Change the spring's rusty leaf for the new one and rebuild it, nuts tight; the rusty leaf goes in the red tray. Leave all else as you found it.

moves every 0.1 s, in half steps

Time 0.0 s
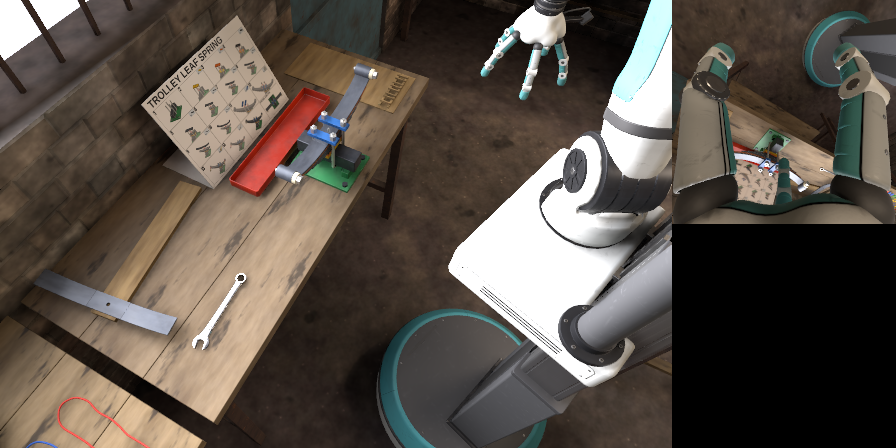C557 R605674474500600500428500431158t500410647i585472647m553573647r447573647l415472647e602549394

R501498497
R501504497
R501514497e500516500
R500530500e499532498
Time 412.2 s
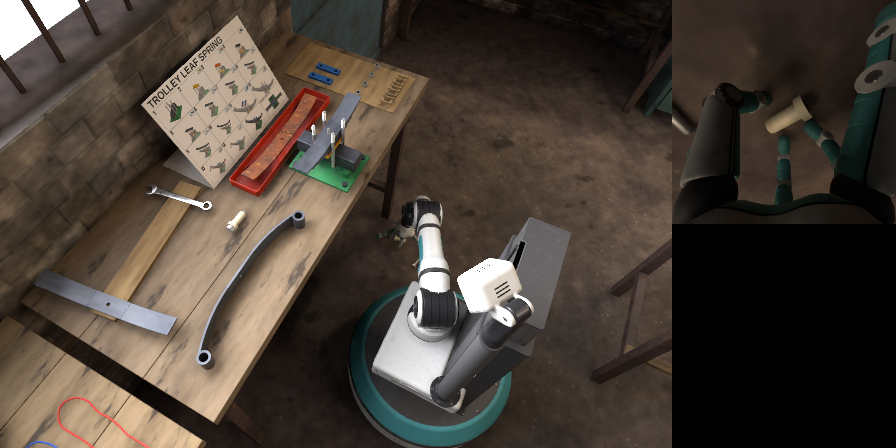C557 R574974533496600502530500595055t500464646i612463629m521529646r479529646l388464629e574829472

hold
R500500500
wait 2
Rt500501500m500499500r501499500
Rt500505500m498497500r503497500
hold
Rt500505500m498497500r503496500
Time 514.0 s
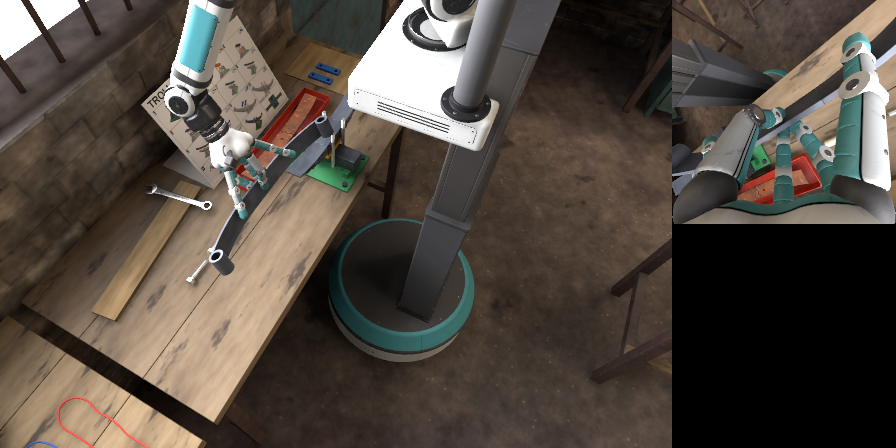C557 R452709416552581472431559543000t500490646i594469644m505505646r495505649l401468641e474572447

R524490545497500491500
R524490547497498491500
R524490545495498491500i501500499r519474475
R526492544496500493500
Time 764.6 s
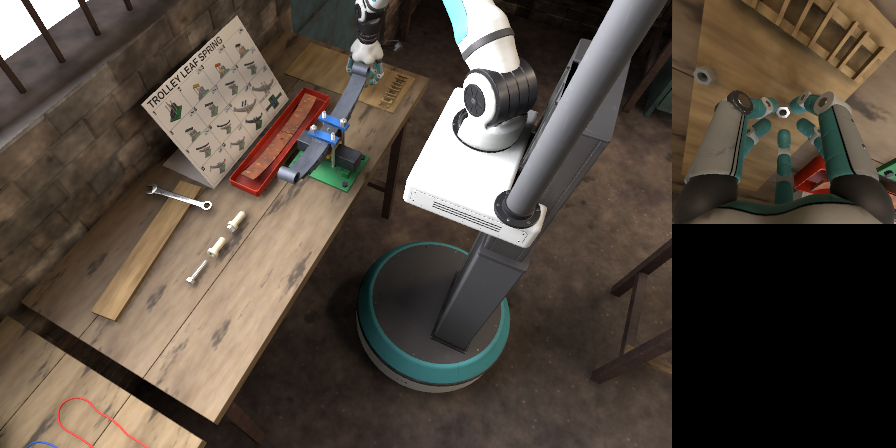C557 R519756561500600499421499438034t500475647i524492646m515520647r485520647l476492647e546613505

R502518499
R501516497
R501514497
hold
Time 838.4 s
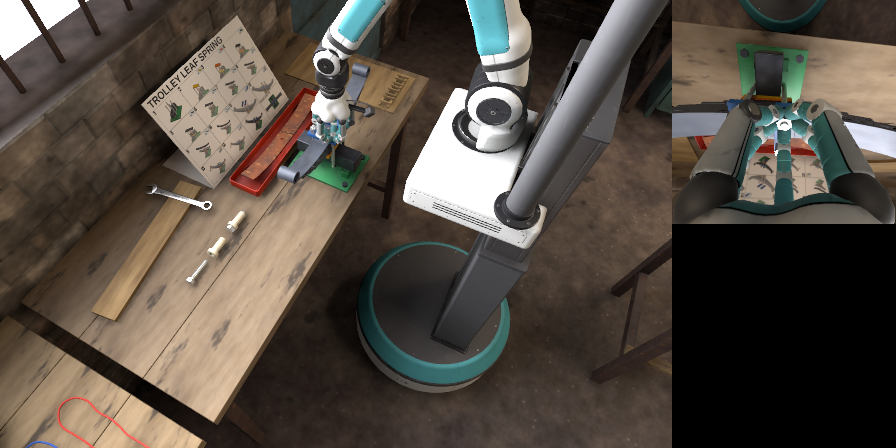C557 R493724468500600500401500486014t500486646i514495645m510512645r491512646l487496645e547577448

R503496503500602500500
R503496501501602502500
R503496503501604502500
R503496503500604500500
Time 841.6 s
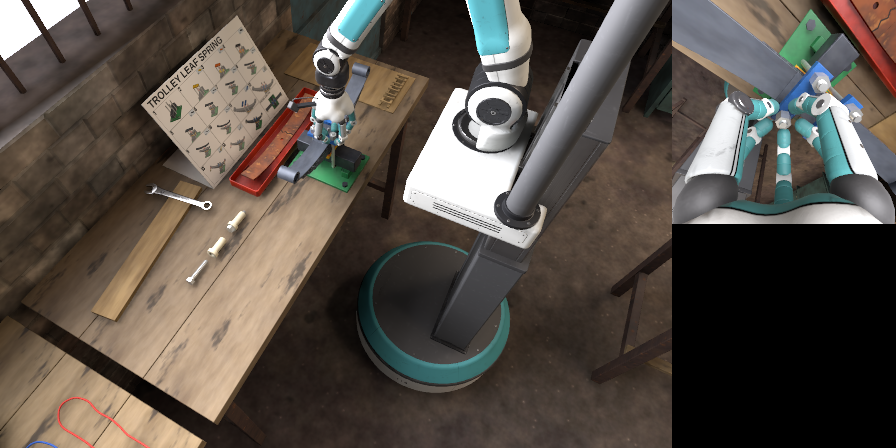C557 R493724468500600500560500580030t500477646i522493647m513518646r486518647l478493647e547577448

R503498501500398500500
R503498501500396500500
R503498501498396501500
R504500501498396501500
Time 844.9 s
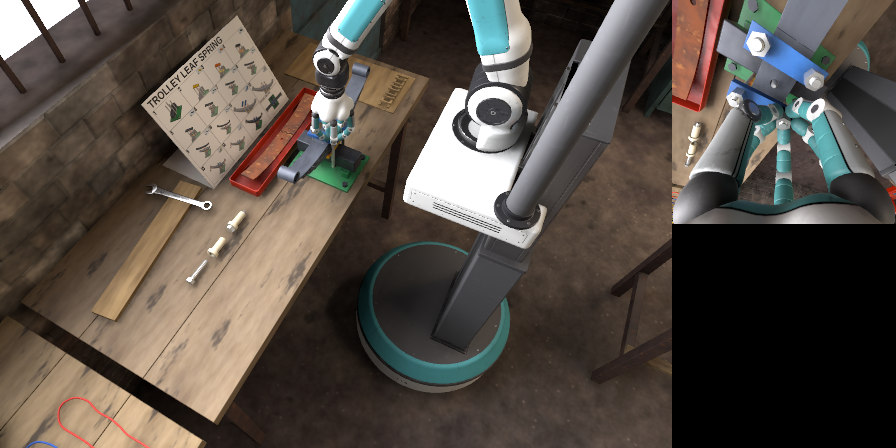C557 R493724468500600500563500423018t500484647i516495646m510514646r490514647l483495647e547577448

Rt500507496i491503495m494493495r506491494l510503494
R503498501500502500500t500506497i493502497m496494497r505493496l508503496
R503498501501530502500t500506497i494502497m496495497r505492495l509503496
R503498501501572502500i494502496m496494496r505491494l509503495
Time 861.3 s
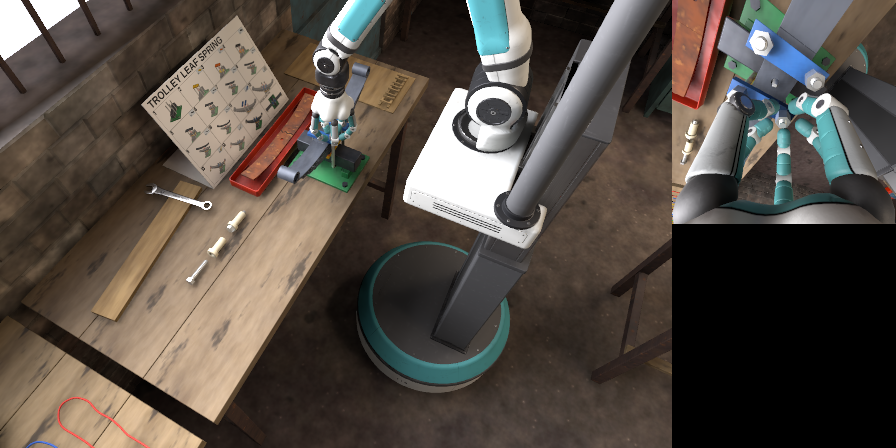C557 R493723468501600500566500425030t500477646i522493647m514519646r487518646l479493646e547577448

hold
hold
R503500501
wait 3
Rt500503500i497501500m498498500r502498500l503501500
R502500499500502500500t500505500i495502500m497496500r502497500l504501500
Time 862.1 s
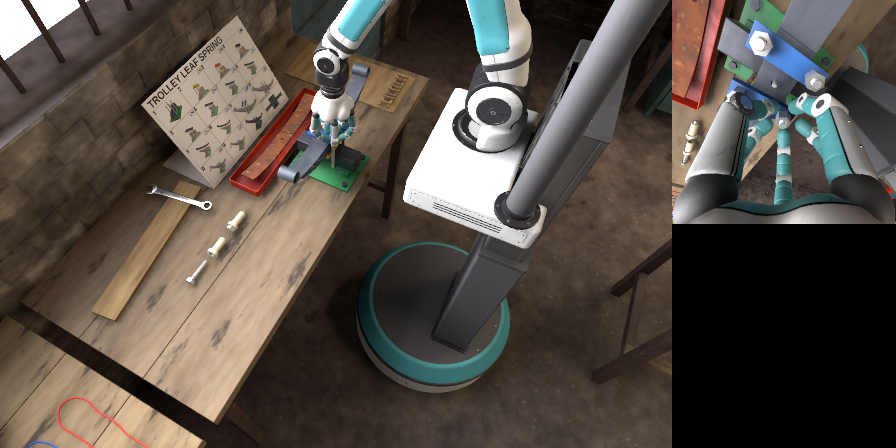C557 R493724468500600500566500425029t500478647i521493647m513519646r487518646l479493646e547577448

R502500499500504500500r502497500l504501500
R503498501501504502500t500505500i495502500m497496500r503497500l505501500
R503498501501504502500t500504500i496501500m497496500r503497500l505502500
R504498501i497501500r503497500
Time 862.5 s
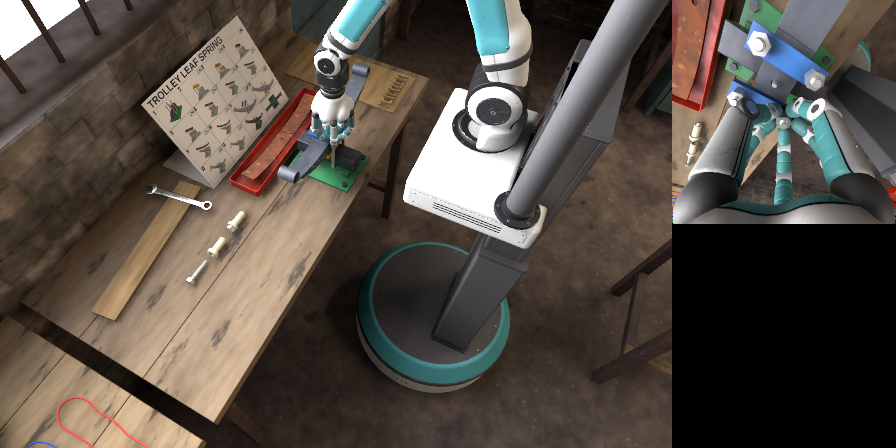C557 R493724468500600500563500423019t500483647i516495647m510514647r490515646l484495647e547577448

R504498501500502500500t500503498i495502497m497496497r502496498l505502497
R504498501498504501500t500508495i489504493m494491493r506492494l511503493
Rt500510494i486504491m492489492r507489492l514504491
R503498501500500500500m493491493r507491493
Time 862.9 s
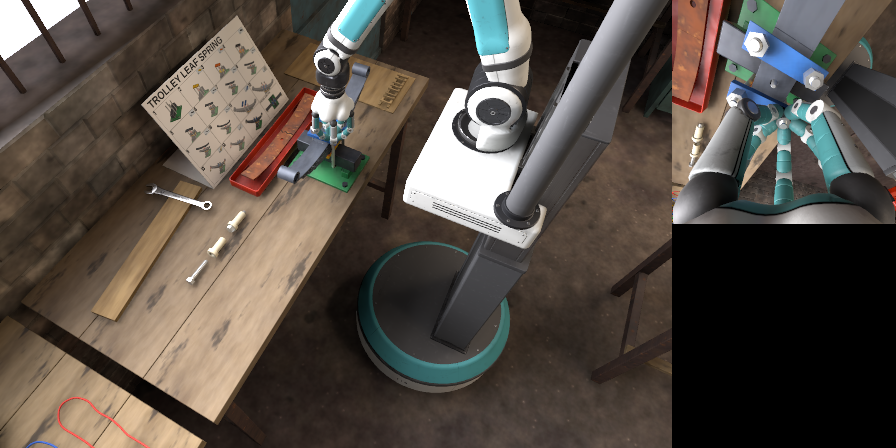C557 R493724468500600500562500421014t500485646i514496646m508512645r491512645l485496646e547577448

Rt500511494i486504492m492489493r507489493l515504491
Ri485504491m492489492r508489492l516504490
hold
Ri485503491
R504496501
R504494501
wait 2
R504494501500532500500t500512493i484503490m492488491r508488491l518504489
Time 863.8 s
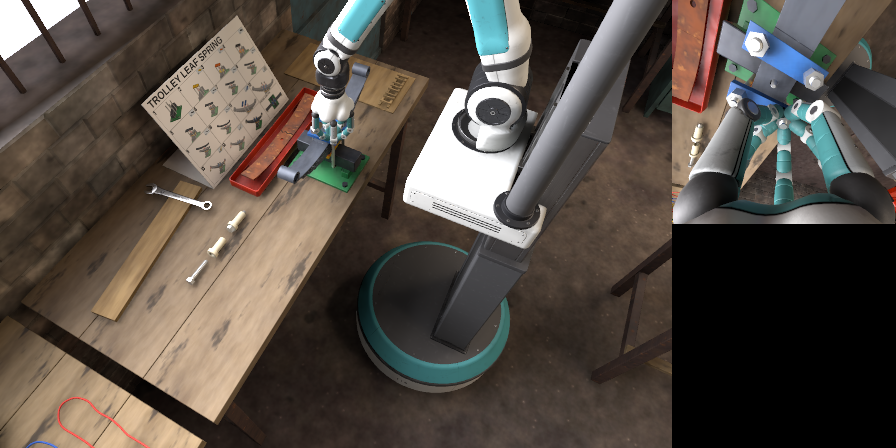C557 R493724468500600500562500422013t500485646i513496645m508511645r492512645l486496646e547577448

R503496501500564500500t500514491i482504488m490486489r510486489l520504487
R503496501500576500500t500516490i480505487m489484488r511484488l522505485
R503494501500576500500i479505486m488484487r511483487l523505484
R503494501500576500500t500516490
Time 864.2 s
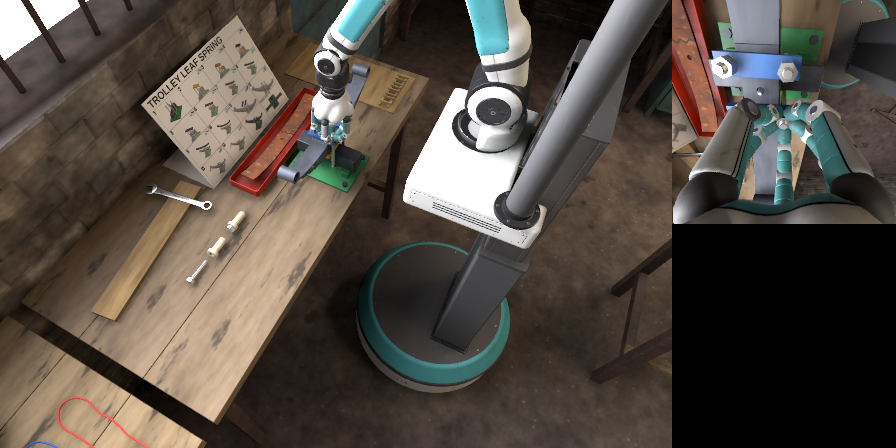C557 R493724468500600500514500401012t500486645i513496645m508511645r492512645l485497645e547577448

R503494501500576500500l524503484
R503494501500576500500
R503494503500572500500i480507486m486486487r509482487l525500484
R503494503500554500500
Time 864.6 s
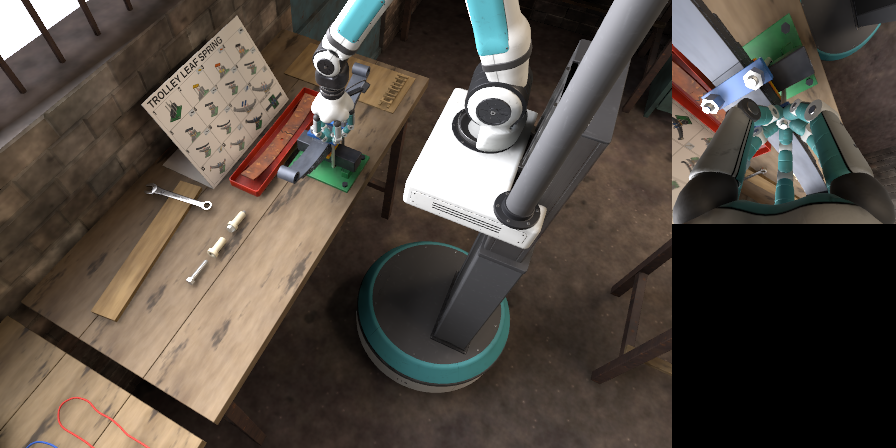C557 R493724468500600500458500409012t500486645i512494645m509510645r494513644l485498645e547577448

R503494503500534500500i480508486r507481487l525499484
R503494503498526501500
R503494501498526501500i480509486m484487487l526499483
R503494501500526500500
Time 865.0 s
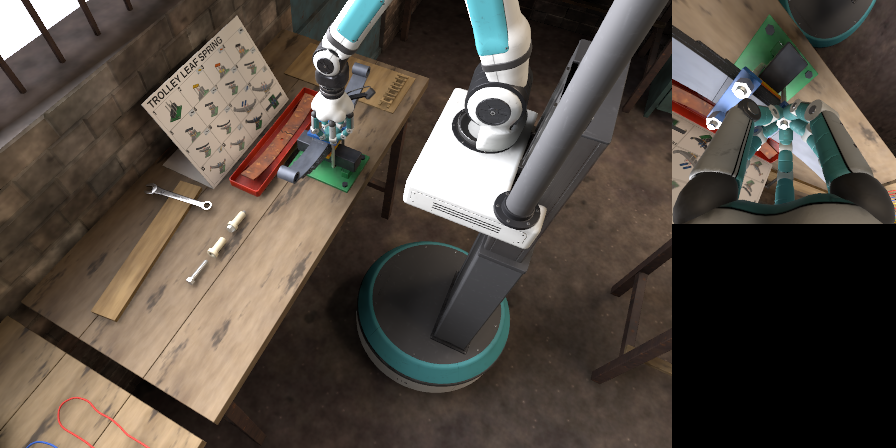C557 R493724468500600499438500422012t500486645i512494645m509510645r494513644l485497645e547577448

R505494502501528502500i481510486r506480487l525498483
R503498501500498500500
hold
Rm484488488r506480487l526499484
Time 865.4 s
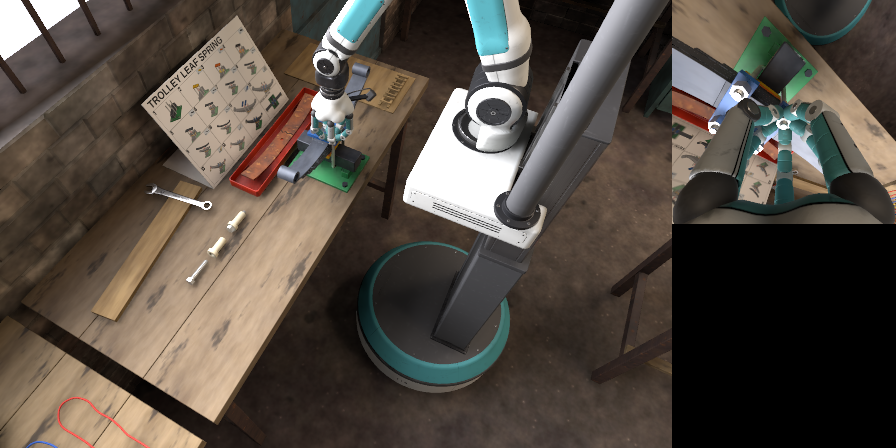C557 R493724467501600500435500424012t500486645i512495645m508510645r493512645l485496645e547577448

R503498501
hold
Rt500514491i483508488m488488490r508484489l523503486
Rt500507496i492504495m494495495r503492495l511500494
Rt500499500i500500501m500500501r501500500l501500500
R503498501500498500500i501500500m500501500r499500500l500499500
R503498501500496500500m500501500r499500500l500499500
R503500501500496500500t500500499i501500499m500501499r499500499l500499499
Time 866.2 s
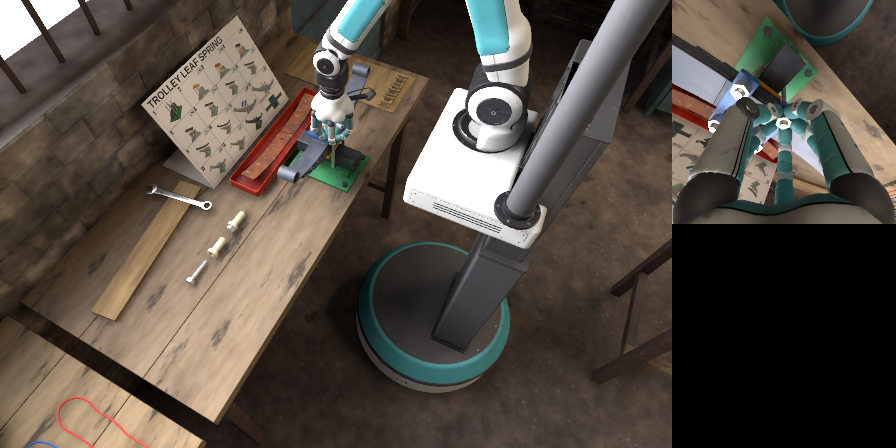C557 R493724467501600500436500423016t500484646i514495646m510512645r492514645l483496646e547577448

R503500501500494500500t500499499i501500499m501501499r499501499l499499499
Rt500494500i507498500m503505500r496505500l495497500
R503498501t500492501i509498500m504507501r494506501l493496500
Ri507498501r495505502l495498501
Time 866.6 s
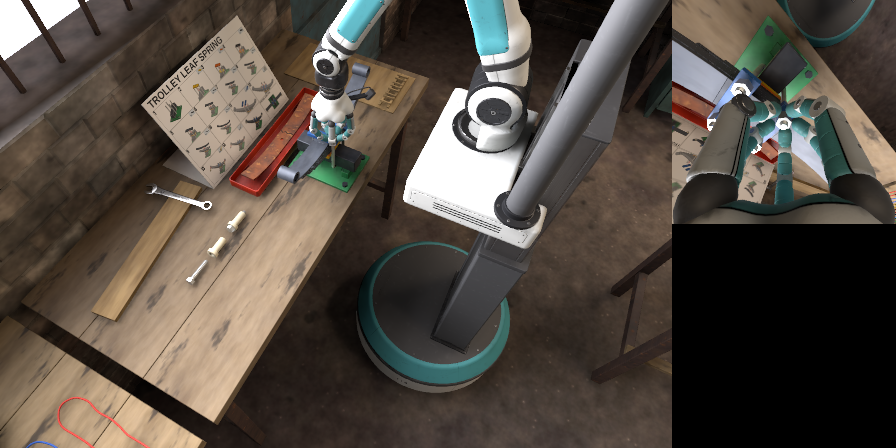C557 R493724468501600500438500421025t500479646i519493645m512516645r489517645l480493646e546577448

Rt500497501
Rm501502501
Ri501500501
hold
R503500501
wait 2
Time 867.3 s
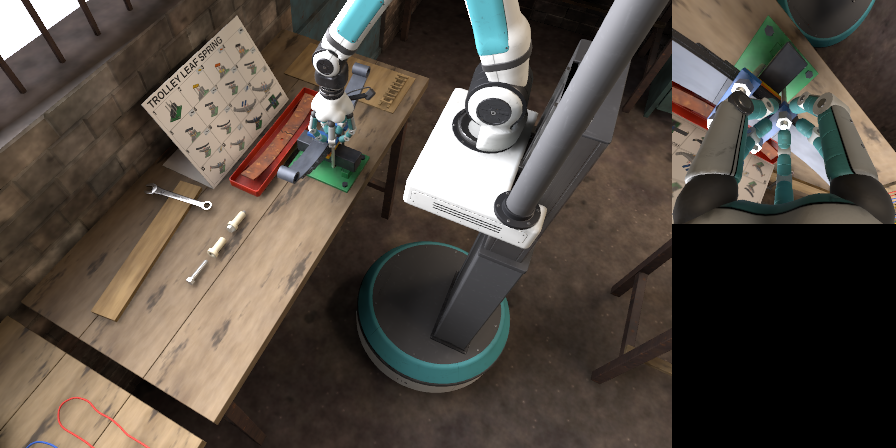C557 R493724468501600500438500421032t500476646i523492647m514520646r486520646l477493646e546577448

R504486501
R504472501l499500500
R503468501
R502472499
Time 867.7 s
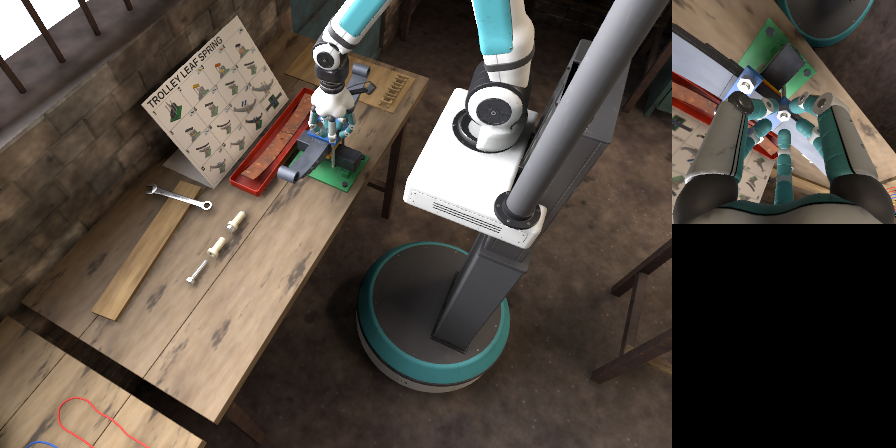C557 R493719468501600500438500421032t500476647i523492647m514520646r486520646l477493646e550575447

R502482499
hold
hold
hold
R491486499498508501500t500496500i503499500m502503500r497503500l497499500
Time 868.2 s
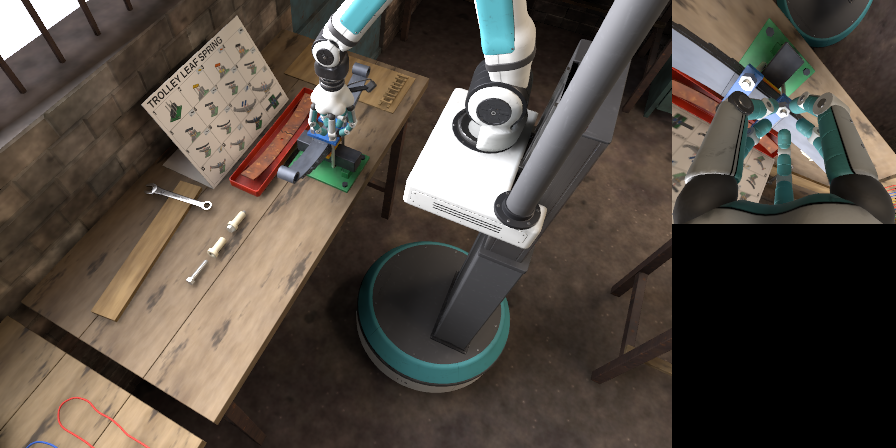C557 R493718467501600500438500421032t500476647i523492647m514520646r486520646l476493646e552575446

R478476493501520502500t500493500i507498500m504506500r495506500l494498500
R454476482501540502500t500491500i509497500m506508500r494507500l491497500
R433484472500558500500t500493500
R420492470500568500500
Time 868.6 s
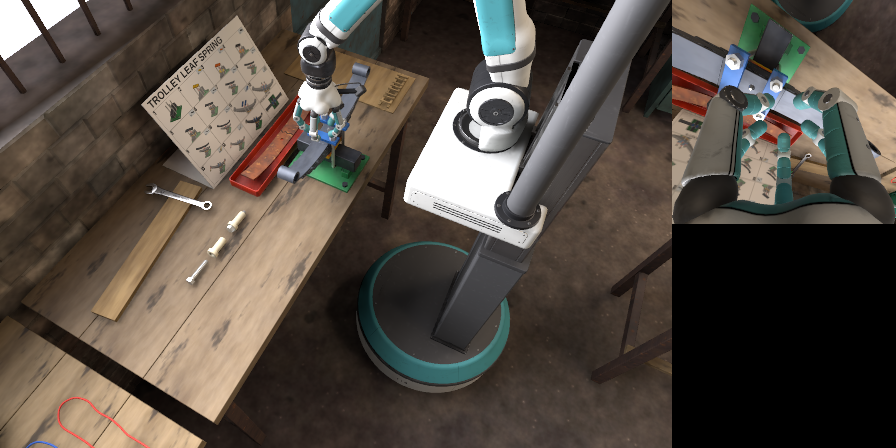C557 R483713464500600500418500442049t500467647i531490647m519526646r481526646l469490646e549576445

R415496468503570501500
R415496468503572501500
R417498467501574502500
R417498467500574500500
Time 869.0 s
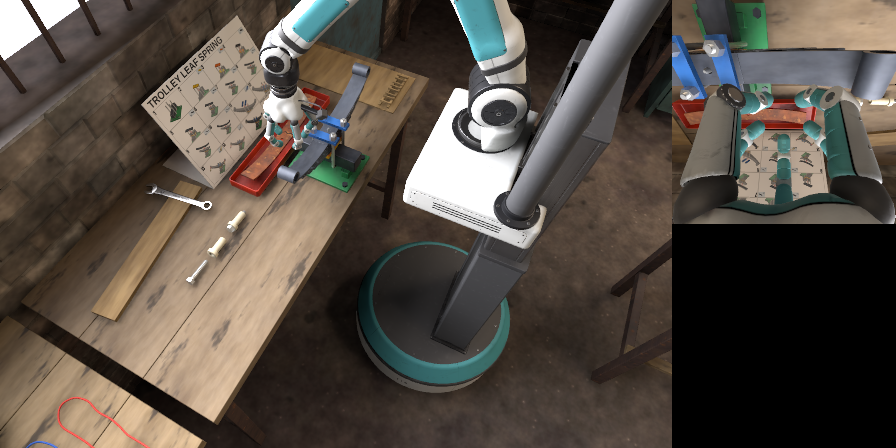C557 R464713456501600502400501494053t500466647i533489647m520528647r480527646l467490646e537581443

R418498469500572500500
R416498470501572502500
R415498468501572502500
R417498467500572500500
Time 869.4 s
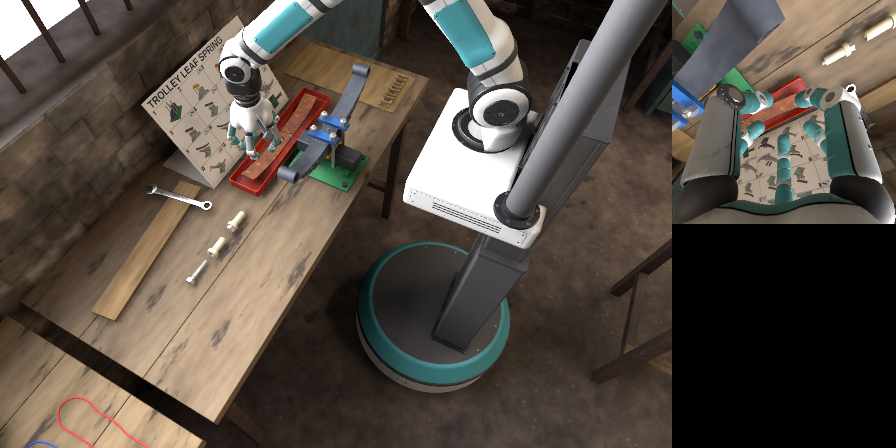C557 R444713449502600502412501547053t500466647i533489647m520528647r480527646l467490646e524589441

R417498467500574500500
R415498468500574500500
R416500470500572500500
R418512469500572500500
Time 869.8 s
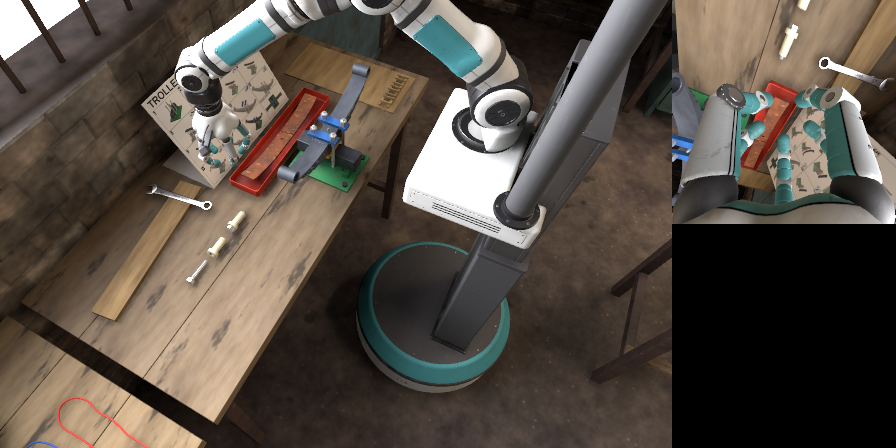C557 R425713442504600501451502587053t500466647i533489647m520528647r480527646l467490646e512601438

R418526469500572500500
R427552472500564500500
R442578478501550502500
R464598487501532502500
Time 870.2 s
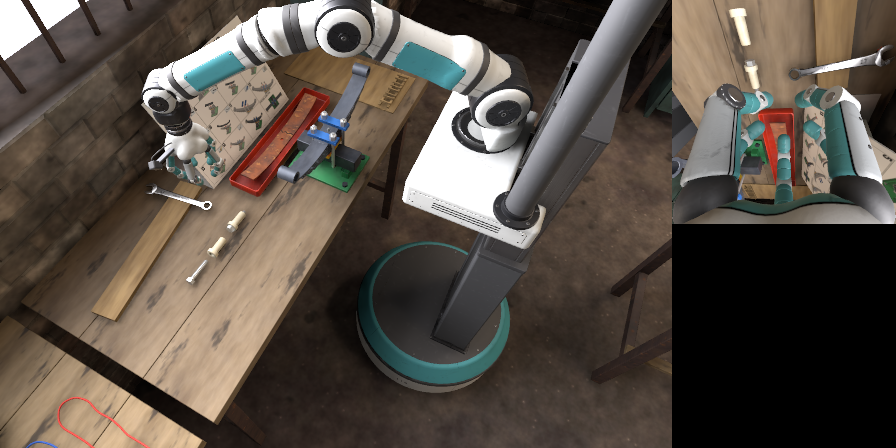C557 R408725436506600499496501600053t500466647i533489647m520528647r480527646l467490646e499621436

R485604494499516503500
R497604499
R503596501
R505574502
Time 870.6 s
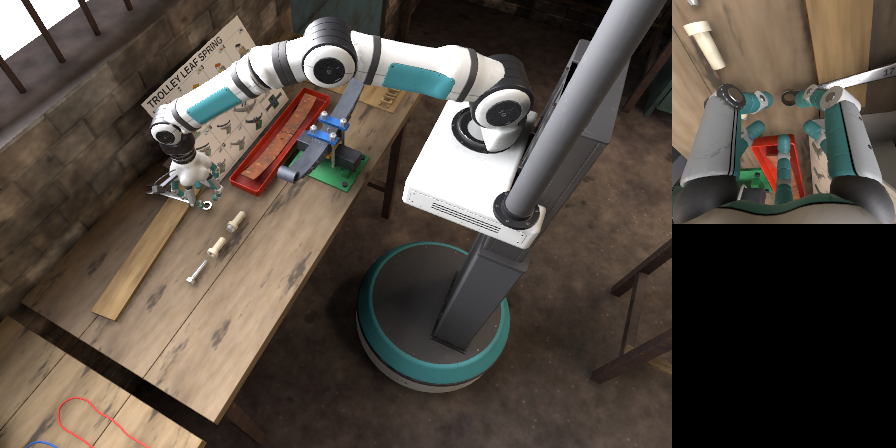C557 R406748435505600498503502600053t500466647i533489647m520528647r480527646l467490646e493637436

R503546501
R503520501
hold
hold
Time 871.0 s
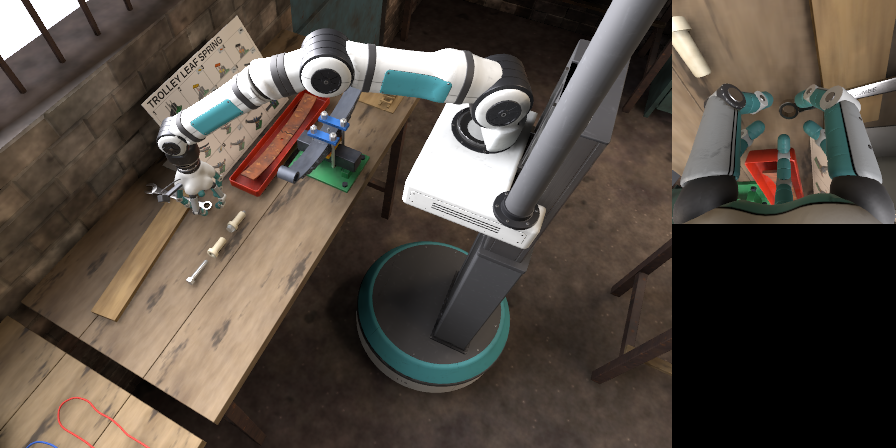C557 R406754435505600498503502600053t500466647i533489647m520528647r480527646l467490646e492641436

hold
hold
R505510502
R506524504
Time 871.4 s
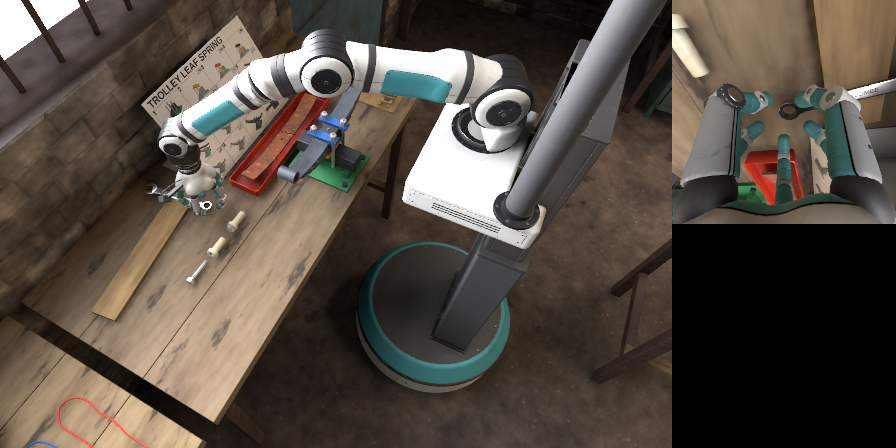C557 R406756435505600498503502600053t500466647i533489647m520528647r480527646l467490646e492641436

R506526504
R505520502
R503510501
R503502501
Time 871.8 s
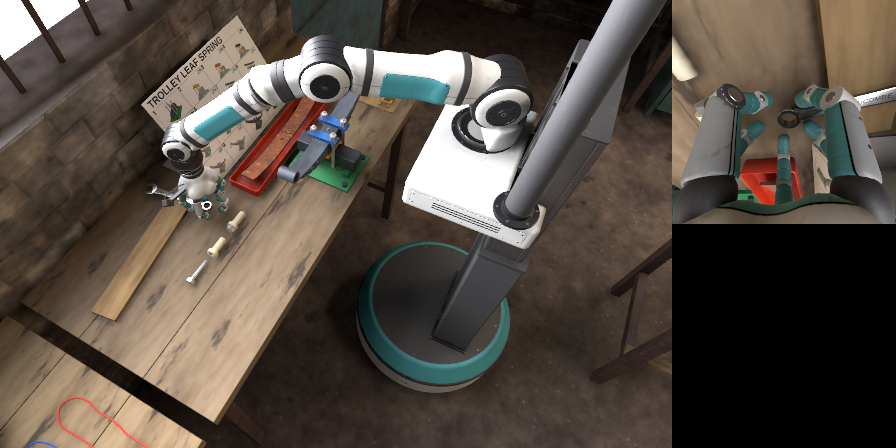C557 R406760435504600498503502600053t500466647i533489647m520528647r480527646l467490646e492644436

hold
hold
Rt500510500i492502500m495493500r505494501l507502501
Rt500513501
Rt500514500r505494501l507502501
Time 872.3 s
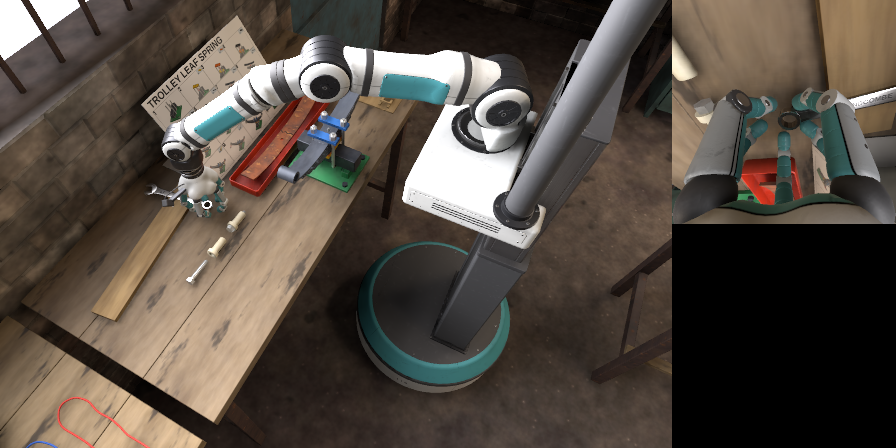C557 R407760435504600498503502600038t500475647i527491647m517523647r483523648l472491647e492644436

Rr505493500l507502501
Ri498501499r505492499l507502500
Ri498502499m499498500l509503500
Rt500501500i497503499m499497500l508503499
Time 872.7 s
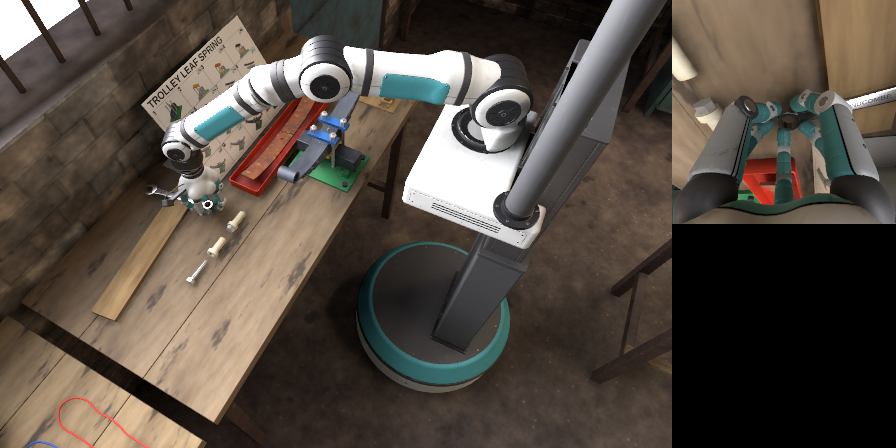C557 R406760435504600498503502600028t500481647i525491647m516522647r488515647l480494648e492644436

Ri497504499m499496499
Rl503501499
Ri498504498m499495497
hold
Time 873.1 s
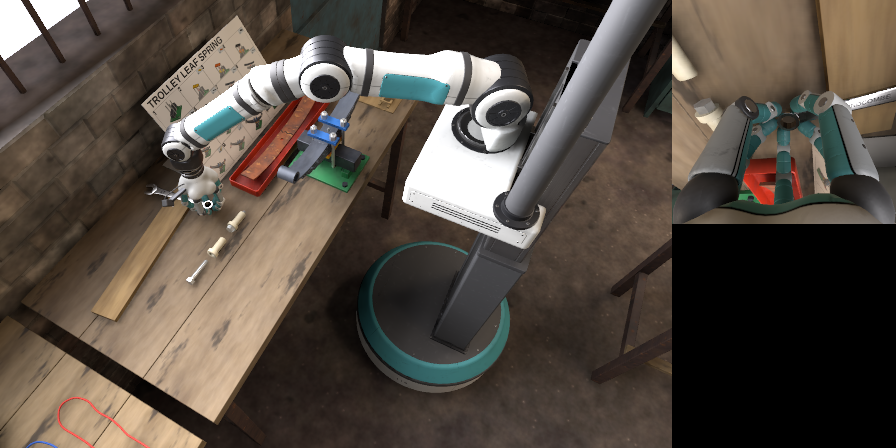C557 R407760435504600498503502600026t500481647i525492647m515521647r488515647l484495647e492644436

hold
Rt500502499i497501499m499497499r503498498l504501498
Rt500506497i493503497m496494497r505494496l508503495
Rt500507496i491504496m495492496r506492495l510503494
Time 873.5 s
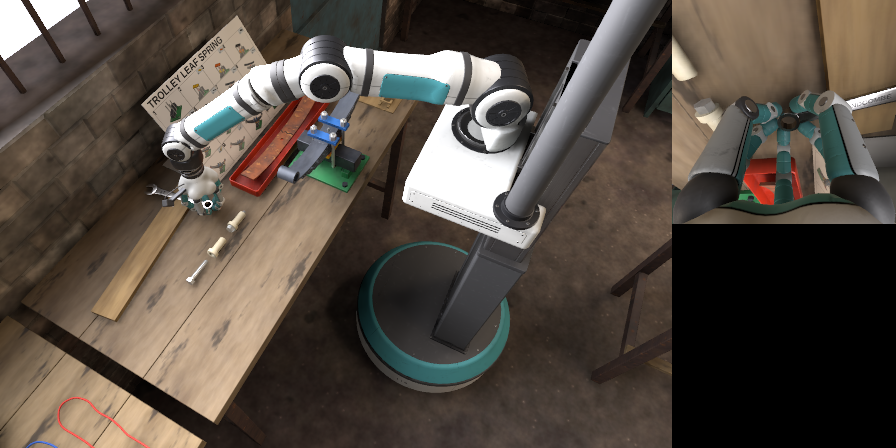C557 R407760435505600498503502600024t500483646i524491646m514521646r489514646l486496646e492645436

Rt500505498i492504497m495492497r505494497l507502497
Ri495503498m497493497r504497498l504501498
Rt500503499
Ri495504498l504501498
Rm497492497r504498498
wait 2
Rt500506497i490506495m495488495r507495496l508502496
Rt500510494i485508492m491483491r510490492l514504492
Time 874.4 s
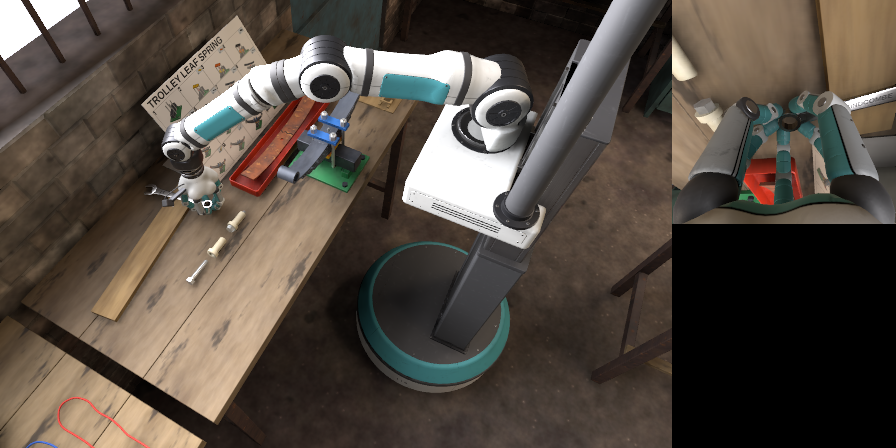C557 R407760435504600498503502600022t500484646i523491646m514521646r490512645l488496645e492644436

Rt500511494i484509491m490483490r511489491l515504491
Rm490483490
Ri484509491m490482490r510490493l513504492
Rr510491493
Rl512505492
hold
R503496501
R503490501
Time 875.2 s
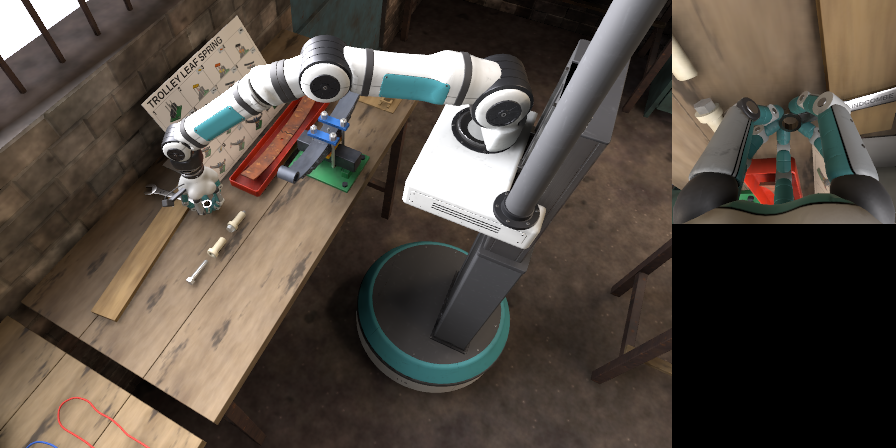C557 R407760435504600498503502600020t500485645i523492646m514521646r491511645l489496645e492644436

R503480501
R504468501i483510490m490481489l511505493
R503460501
R503460501
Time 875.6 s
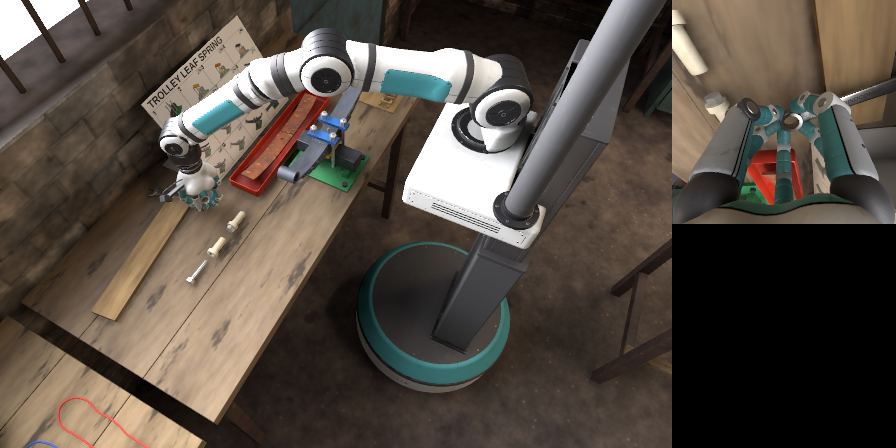C557 R407754435505600498503502600020t500486645i523492646m515521646r491511645l490496644e492640436

R503466501t501507496i482510489m489479488r510492493l510504494
R503478501t501509495i480511488m488477486r511490492l512505493
Rt501511494i477512486m487475484r513489490l514506491
Rt501512492i475513483m485473481r514487488l516506489
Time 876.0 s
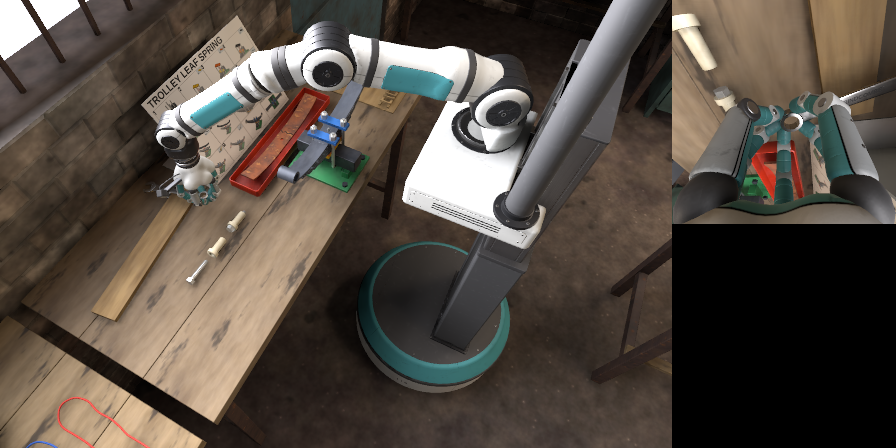C557 R407750435505600498503502600019t500487645i523492646m515521647r492511645l490497644e493637436

Rt501512493m486474483
R504494499t501511493i476513484m486475483r513487489l515506490
R504478499t501511494l514506491
R503458501t501511494
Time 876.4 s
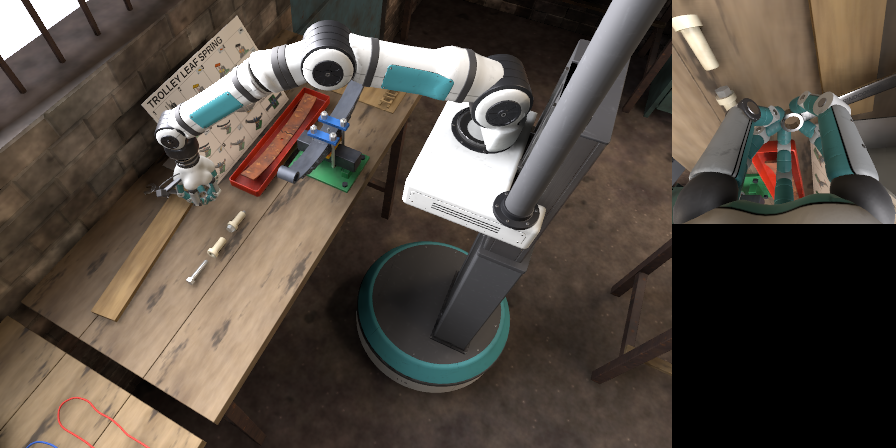C557 R407749435505600498503502600019t500487644i524492646m515521647r492511644l491497643e493636436

R504436507501494502500t501510494
R506420513501486502500
R508418525501472502500t501510494r513488490l513506492
R512430536501458504500t501510494
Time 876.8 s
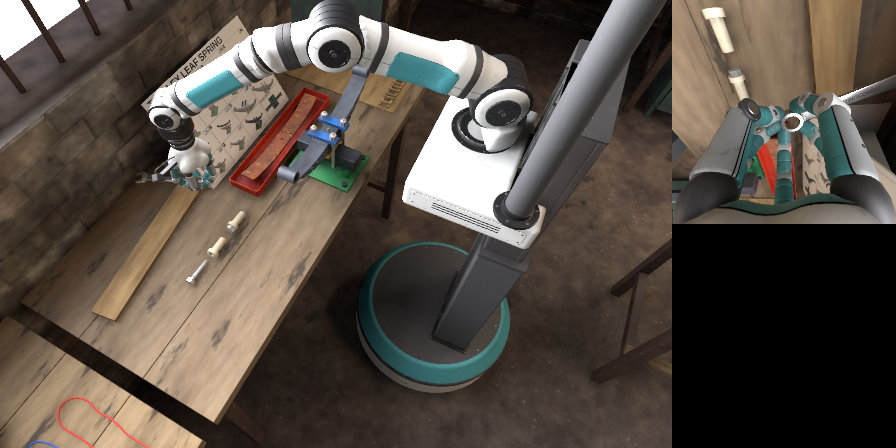C557 R407733438504600499491502600019t500487644i524492646m515521647r492511644l491497644e497625437

R514448540501452504500t501510494i476514483m485474482l512506492
R514464540501452504500t501510494
R514476540501452502500t502510494
R514480540501450502500t502510494l512505493
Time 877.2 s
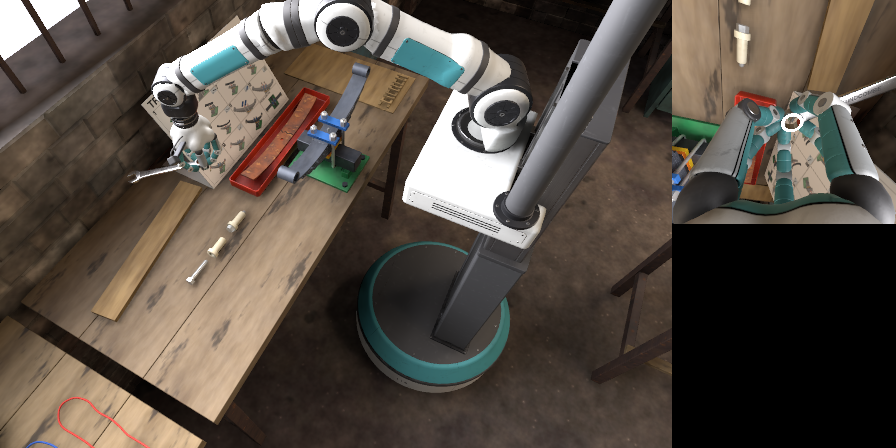C557 R410725447502600500456501590019t500487644i524492646m515521647r492511644l490497644e501618441

R514486542499450504500t502510494
R514488542499452504500t502509495r513489490l511505494
R514492540499452503500t502509495
R512494540497450503500t502509495m485474481l511505493
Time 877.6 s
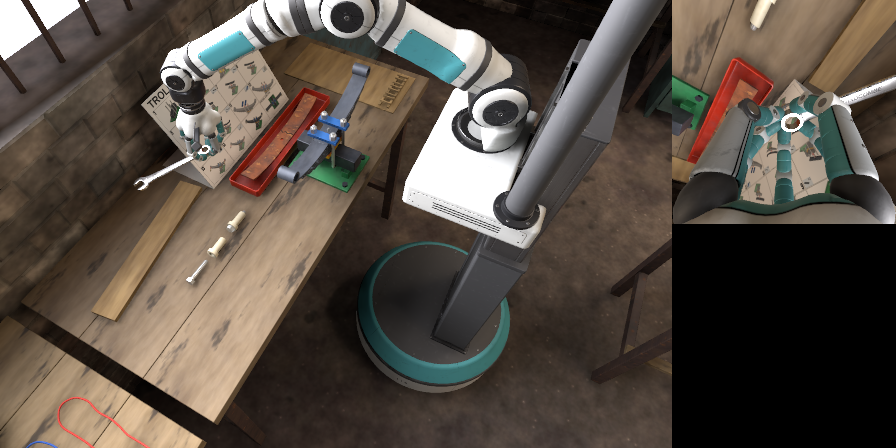C557 R412723456500600500426500567019t500487644i523492646m515521647r492511645l490497644e503614445

R514496542497450503500t502509495
R514494542499452503500t502509494l510505493
R514494540499452503500t502509495m485473481l510505494
R514496542497450503500t502509495i475515482
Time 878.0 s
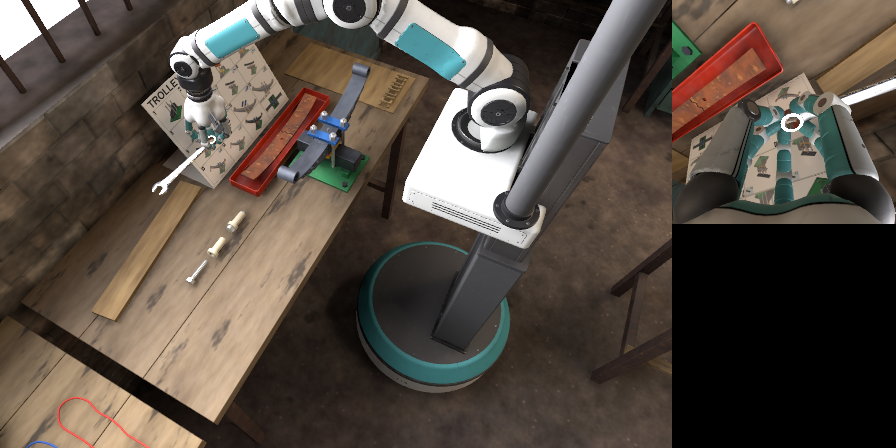C557 R415723464499600499406499535019t500487644i523492646m515521646r492511644l490497644e505612449

R514496542496450501500t502509495l509505494
R514494542496452501500t502509495
R512494540496450501500t502509495l509505495
R512494542496450501500t502509495m485473480r513490490
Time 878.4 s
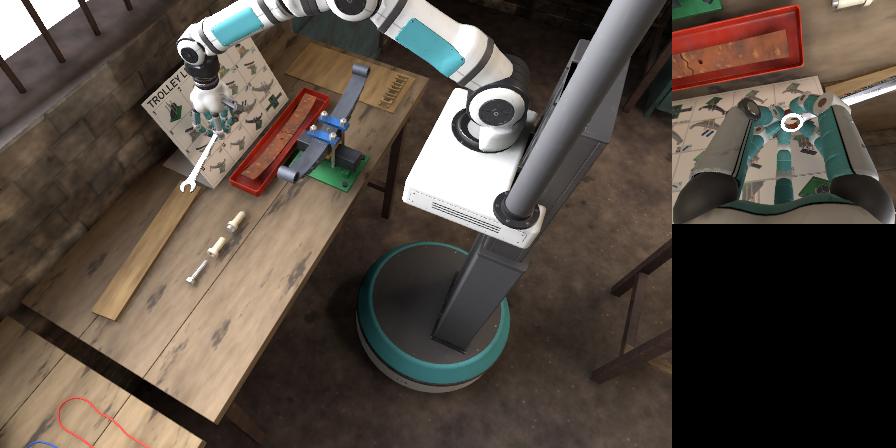C557 R417722473499600496400499497019t500487644i523492646m515521646r492511645l490497644e506612454

R514496540496452501500t502508495r513490491l508505495
R514496542496452501500t502508495
R514496540496450499500t502508495l508505495
R514496542496450499500t502508495
